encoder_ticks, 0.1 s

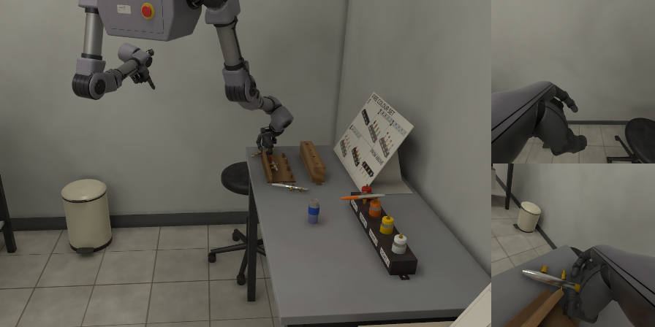R joints 12 5 57 45 -51 -73, 456 -228 -1, 0 2 -100, 65 76 2, 10, tips 16 29 109, 22 65 109, 5 44 74, -11 40 66, -27 38 59. L joints -23 1 124 -14 -58 63, 389 300 253, 36 -30 -88, -64 -77 0, 28, tips 15 -17 125, 23 -76 126, 5 -43 74, -11 -40 66, -27 -38 59. Torso joints 718. Base. Camera -1326 -939 826, 83 37 -42, 42 -91 1
2181,2108,2691,2561,1472,1217,10,16,29,109,22,65,109,5,44,74,-11,40,66,-27,38,59,1788,2063,3459,1885,1383,2768,28,15,-17,125,23,-76,126,5,-43,74,-11,-40,66,-27,-38,59,718,0,0,2048

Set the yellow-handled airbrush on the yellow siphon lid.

2179,2109,2688,2566,1476,1211,10,16,29,109,22,65,110,5,44,74,-11,40,65,-27,38,59,1787,2063,3460,1885,1383,2767,28,15,-17,125,23,-76,126,5,-43,73,-11,-41,66,-27,-38,59,718,0,0,2048
